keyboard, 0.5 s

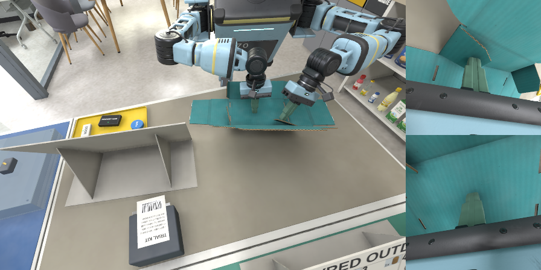R 175 572 571, 10 99 -10, -99 10 7, 0. L 260 532 487, -44 85 -29, -88 -47 -7, 0. Base. Camera 587, -5 78 62, 100 7 0

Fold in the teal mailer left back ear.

L> d16 r7 s4 i2 q2 j2
